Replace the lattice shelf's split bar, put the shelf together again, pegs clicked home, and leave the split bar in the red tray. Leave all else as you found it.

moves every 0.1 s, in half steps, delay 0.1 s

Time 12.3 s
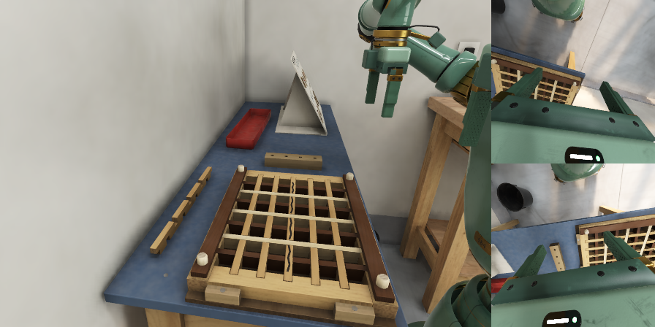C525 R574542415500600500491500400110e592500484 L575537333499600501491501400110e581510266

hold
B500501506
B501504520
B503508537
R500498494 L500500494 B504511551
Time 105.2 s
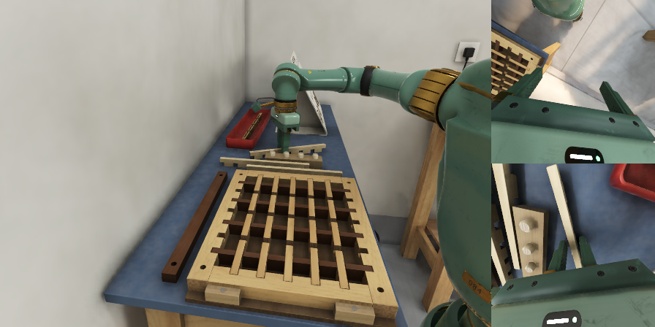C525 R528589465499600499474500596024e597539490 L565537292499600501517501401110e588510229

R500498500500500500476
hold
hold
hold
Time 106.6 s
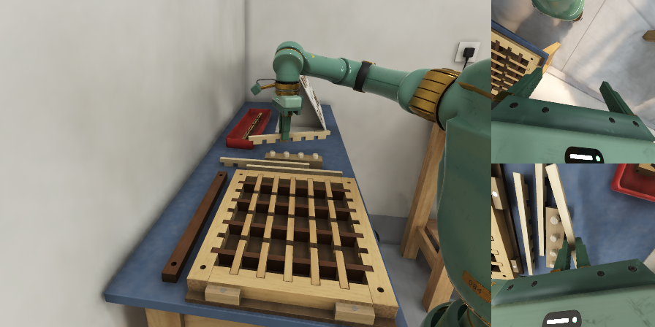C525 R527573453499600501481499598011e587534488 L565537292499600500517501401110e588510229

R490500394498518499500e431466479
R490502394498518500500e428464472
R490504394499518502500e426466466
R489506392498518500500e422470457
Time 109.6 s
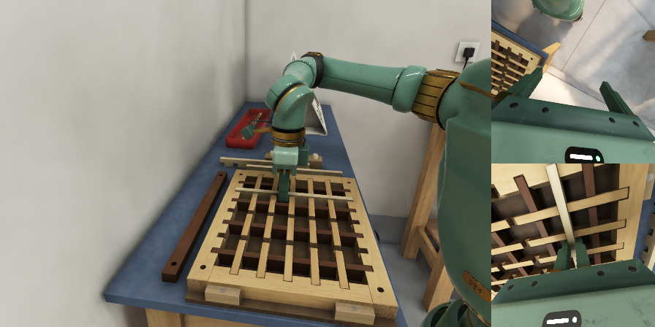C525 R520586393499600500517501598011e545527461 L565537292499600501517501401110e588510229

R502504500
R502508500500500500513
R500506500
hold
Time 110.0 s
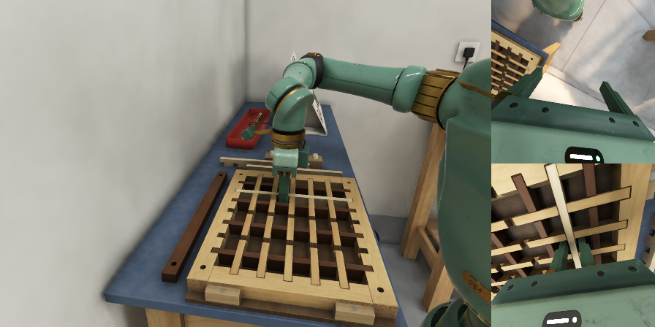C525 R520587393499600500517500598024e545528461 L565537292499600501517501401110e588510229

hold
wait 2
R502482500
R503464505
R507458539
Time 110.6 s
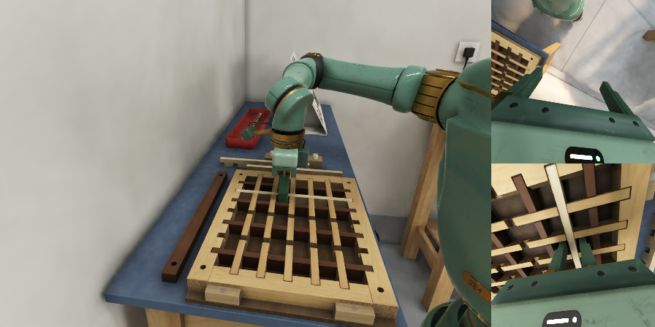C525 R520585393499600500517501599024e545526462 L565537292499600501517501401110e588510229

R513466575
R517478599
R519490607
R519498608
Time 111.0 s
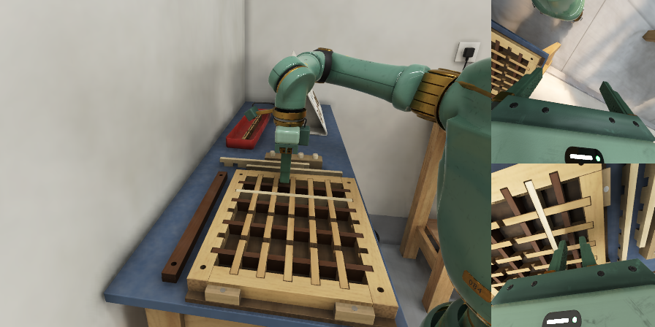C525 R523579409499600499517501598024e560526476 L565537292499600501517501401110e588510229

R520504602
R515510581
R510514553
R506512527
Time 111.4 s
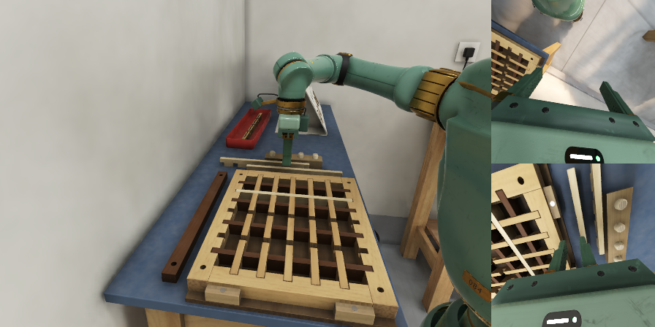C525 R527580428499600499517501599024e575531484 L565537292499600501517501401110e588510229

R502506508
hold
R500500500
hold
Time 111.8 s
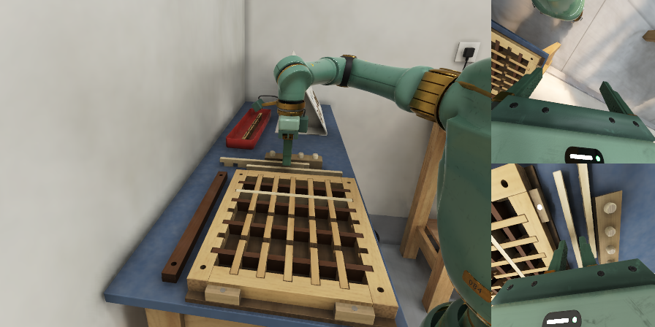C525 R527581430499600500517501599024e576531484 L565537292499600501517501401110e588510229

hold
hold
R502516500
R502534501
R500536502
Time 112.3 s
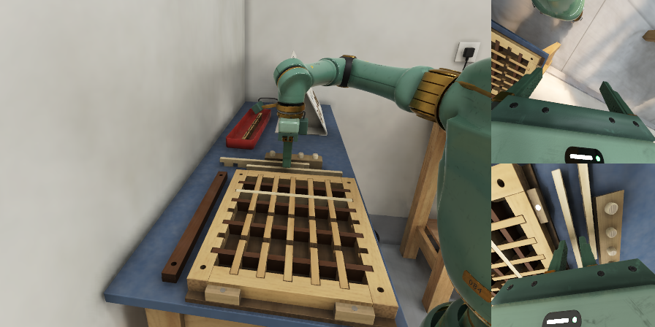C525 R527585430499600500517500598024e576532485 L565537292499600501517501401110e588510229

R500528500
R500516500
hold
hold
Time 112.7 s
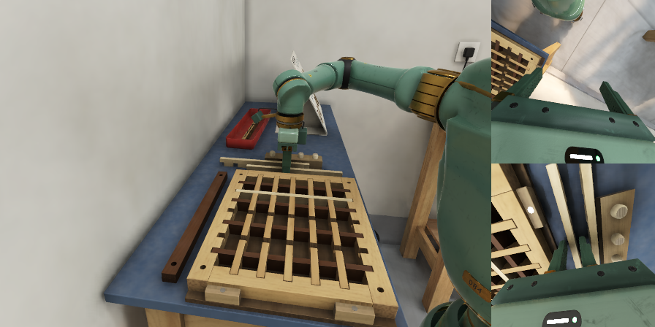C525 R527589430499600500517501598024e576533485 L565537292499600501517501401110e588510229

R502498500500500500476
hold
hold
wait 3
R500490500
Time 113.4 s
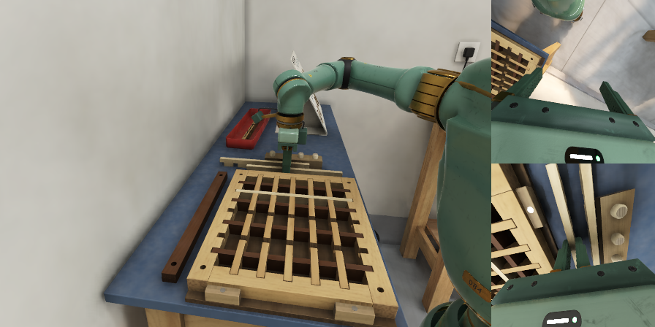C525 R527589430499600500517501598011e576533485 L565537292499600501517501401110e588510229

R500478500
R501454494
R498436482e482476492
R493444452e455466476
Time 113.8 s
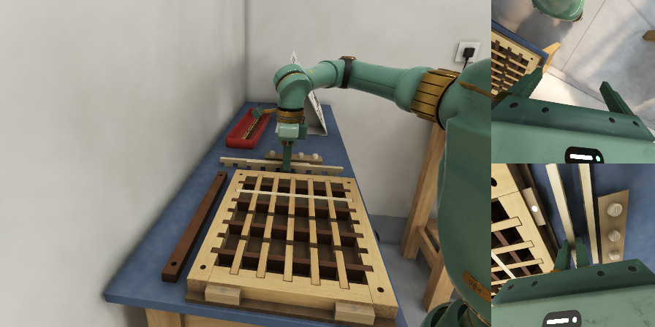C525 R527582429499600499517501598011e574530484 L565537292499600501517501401110e588510229

R488460423
R484480407
R483492401
R485496399
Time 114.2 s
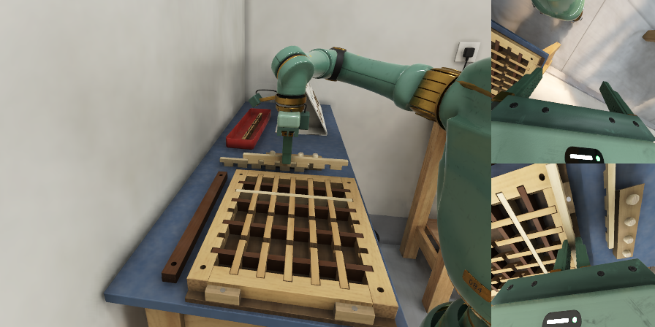C525 R524575413499600500517500598011e558524474 L565537292499600500517501401110e588510229

R485498399
R485498399
R485498399
R485500401
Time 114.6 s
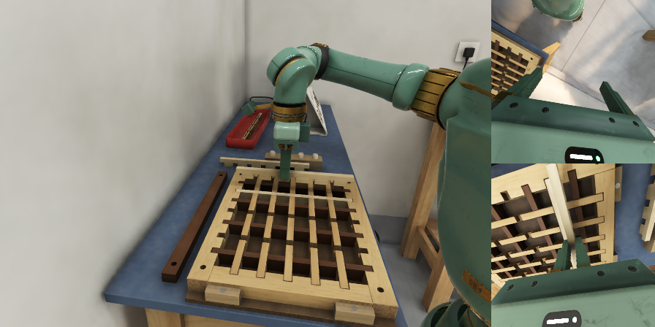C525 R520574392500600501517499598011e543522457 L565537292499600500517501401110e588510229

R484502407
R488512431
R494518458
R498516482
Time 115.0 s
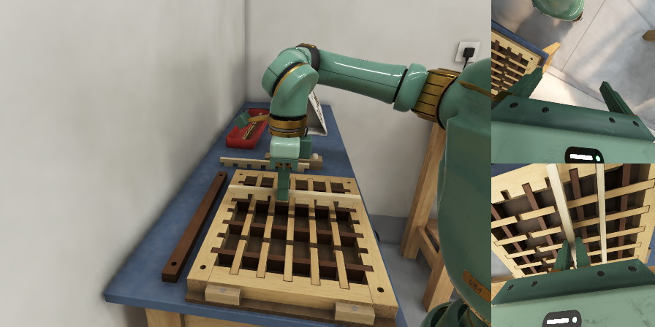C525 R517576374500600500517500598011e535523444 L565537292499600501517501401110e588510229

R499510494
hold
R500502502
hold
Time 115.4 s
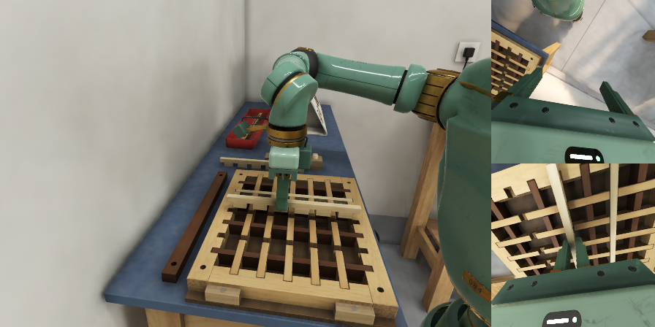C525 R517578373499600500517500598011e535524444 L565537292499600501517501401110e588510229

hold
R502500500
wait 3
R500508500
R502518500
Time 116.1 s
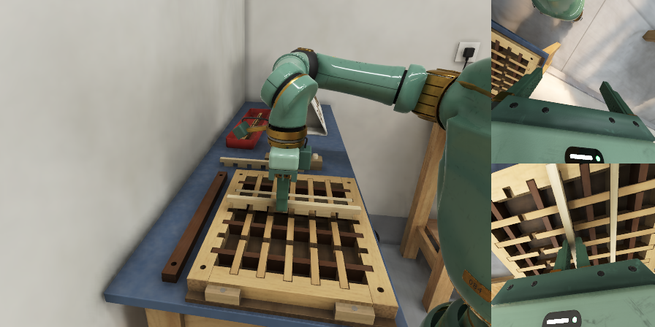C525 R517579373499600500517500598011e535524444 L565537292499600501517501401110e588510229

R502522501
R500518502
R500514500
R500510500e500498498
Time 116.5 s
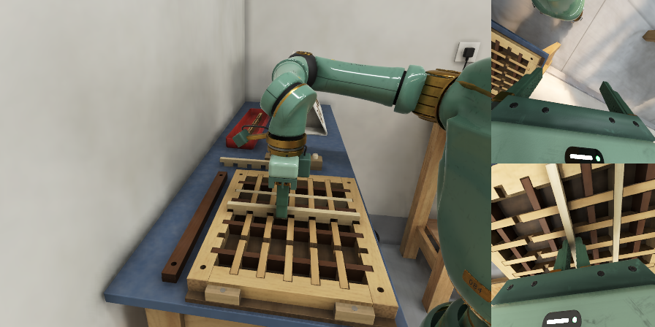C525 R517583373499600500517500599011e534527444 L565537292499600501517501401110e588510229

R500510500
R500510500
hold
R500502500
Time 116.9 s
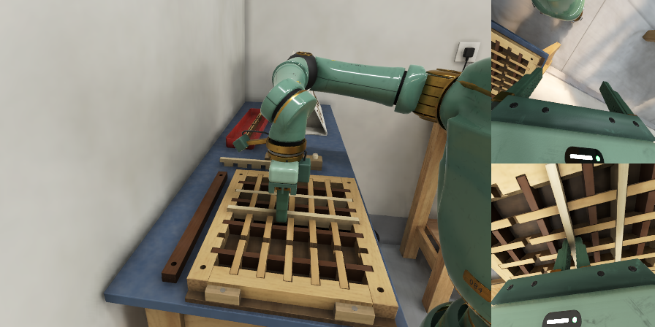C525 R517585373500600500517500598011e534527444 L565537292499600501517501401110e588510229

hold
hold
R500504502
R500508502500500500513
R500506500
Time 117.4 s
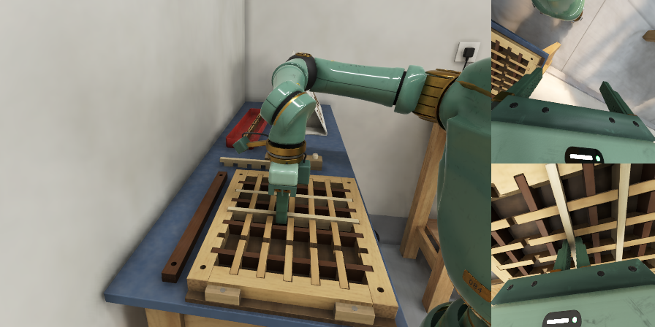C525 R517586373499600500517500598011e534527444 L565537292499600501517501401110e588510229

hold
hold
hold
hold
R500482500
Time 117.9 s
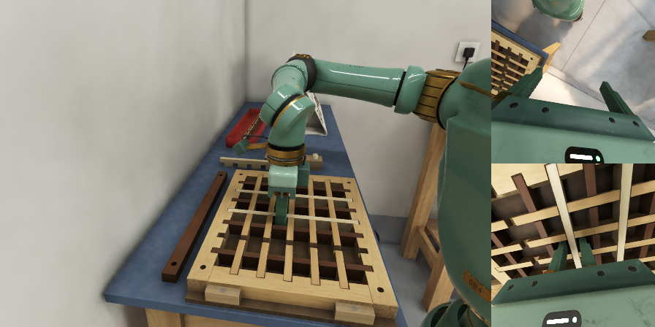C525 R517587373500600500517500598024e534527444 L565537292499600501517501401110e588510229

R499466506
R497462538
R493468574
R489478595
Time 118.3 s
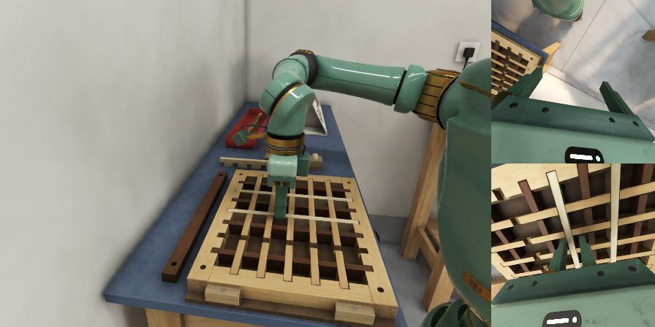C525 R516581378499600500517500599024e538524450 L565537292499600501517501401110e588510229

R487488604
R487496604
R486498606
R486498606
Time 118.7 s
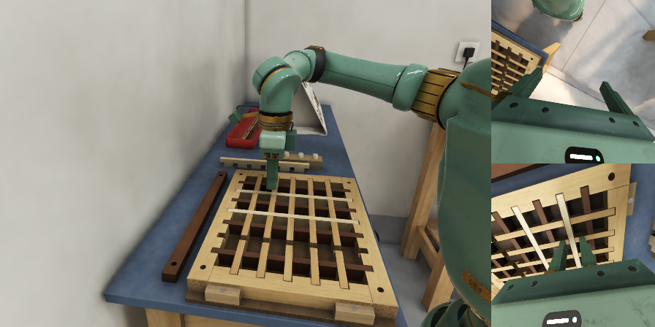C525 R513578400499600499517501599024e550524466 L565537292499600501517501401110e588510229

R488498606
R488500606
R486504606
R485508604
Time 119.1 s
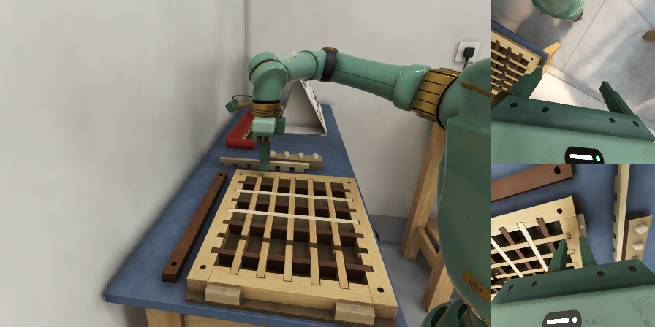C525 R511578423499600499517501599024e562526477 L565537292499600501517501401110e588510229

R488512597
R491514576
R495516548
R497512523
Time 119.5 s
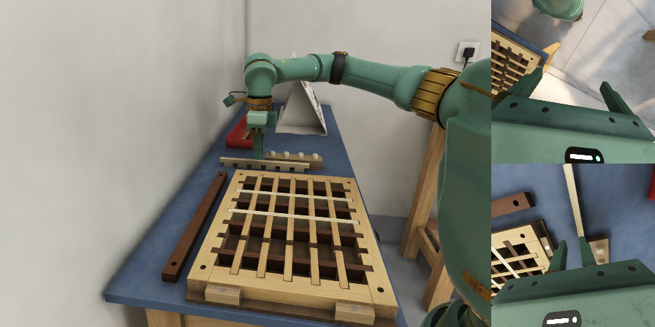C525 R508581441499600499517501598024e570529481 L565537292499600501517501401110e588510229

R497506507
R500502500
hold
hold
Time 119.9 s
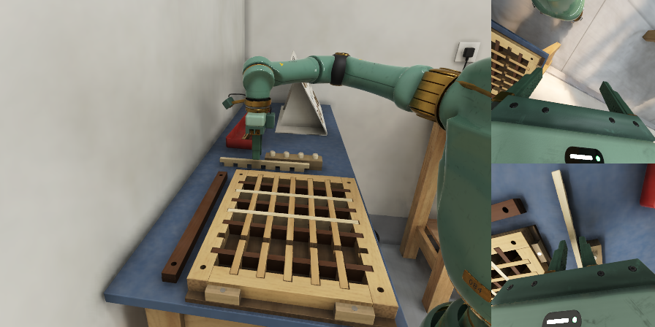C525 R508583443499600499517501599024e570529482 L565537292499600501517501401110e588510229

hold
R500512500
R500526502
R502530501
R502524500
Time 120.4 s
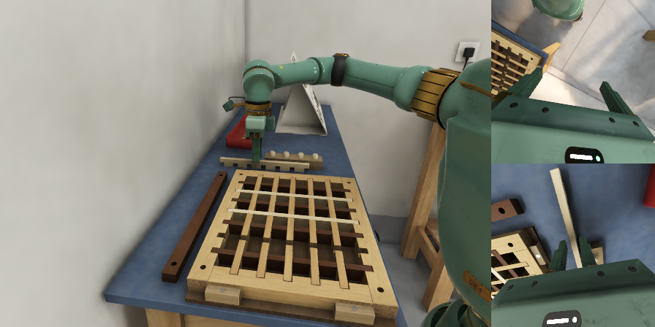C525 R508586443500600500517501598024e570531482 L565537292499600501517501401110e588510229

R502512500
hold
hold
R500498500500500502476
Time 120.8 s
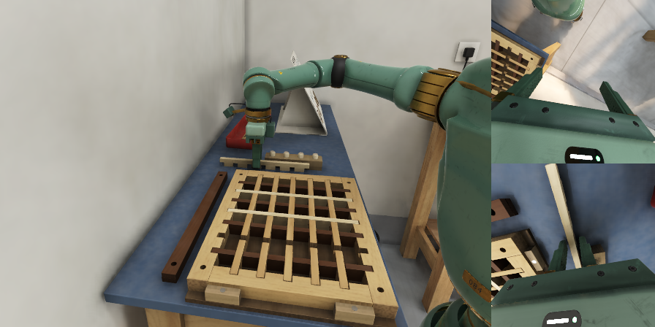C525 R508589443499600499517501598024e570531482 L565537292499600501517501401110e588510229

hold
R500498500500500500500
hold
hold
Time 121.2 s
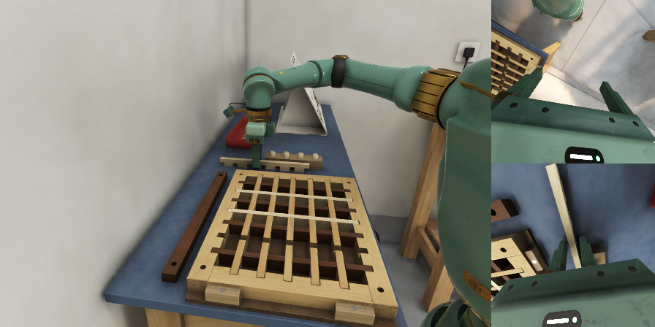C525 R508589443499600500517501598011e570531482 L565537292499600501517501401110e588510229

R502500500
hold
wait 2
R500482500
R500464500
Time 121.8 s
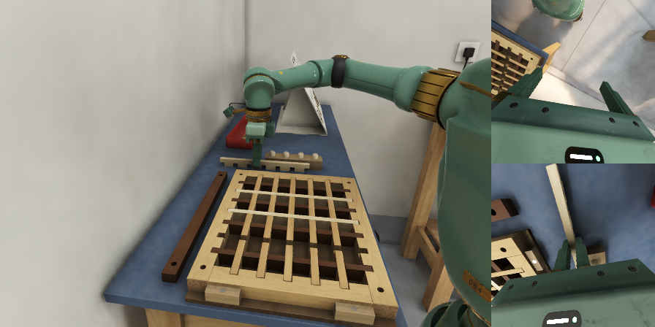C525 R508588443499600500517501599011e570531482 L565537292499600501517501401110e588510229

R502454500e500482500
R503454495
R504458472
R503462444
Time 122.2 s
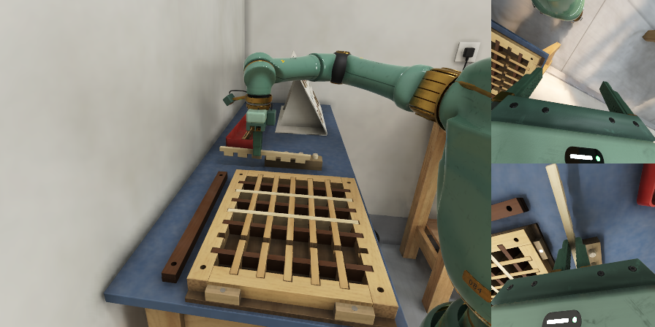C525 R508578441499600500517501598011e569527481 L565537292499600500517501401110e588510229

R506472419
R508482402
R508490395
R508494395
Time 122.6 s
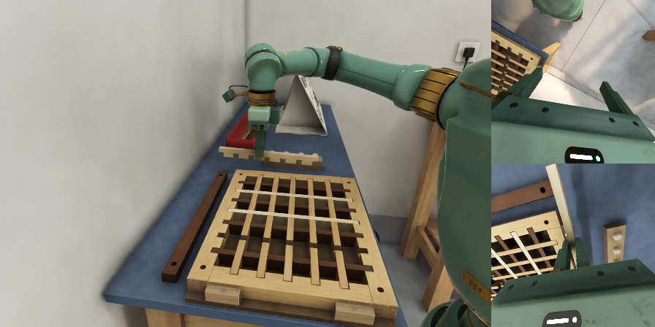C525 R509574421499600501517500598011e559524474 L565537292499600500517501401110e588510229

R509498397
R508498395e446484445
R508498395
R506500396
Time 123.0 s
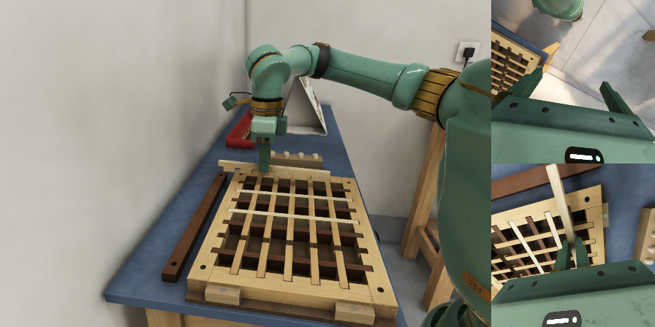C525 R511574399499600501517499598011e546521462 L565537292499600500517501401110e588510229

R506502396
R508502395
R508502395
R506502396
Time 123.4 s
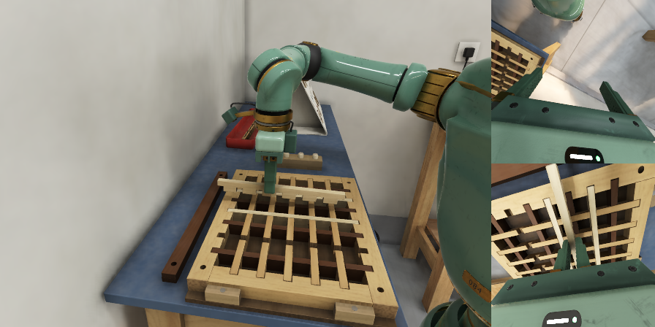C525 R512574376499600501517499598011e536520444 L565537292499600500517501401110e588510229

R507506398
R506508404
R505510425
R503512450
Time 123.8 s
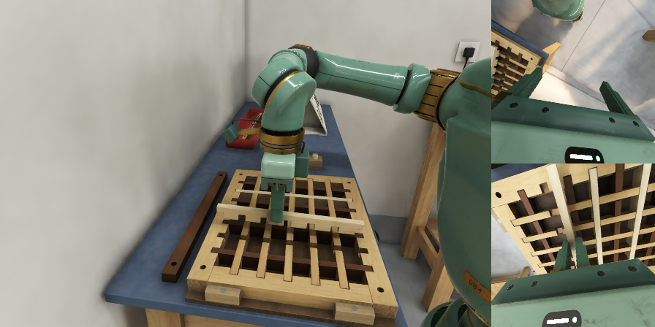C525 R514576356500600501517499598011e530521427 L565537292499600500517501401110e588510229

R501512477
R501510494
hold
hold
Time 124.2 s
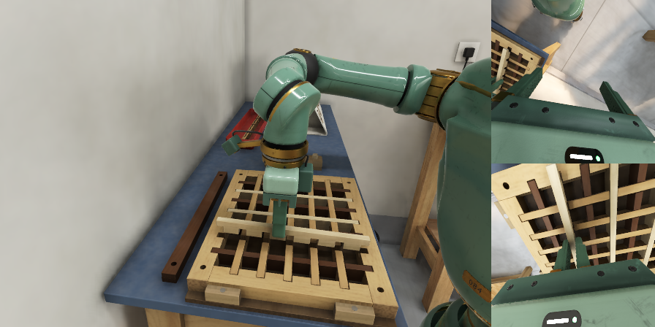C525 R514578353499600500517500598011e529523424 L565537292499600501517501401110e588510229

R500500502
hold
hold
hold
R502508500
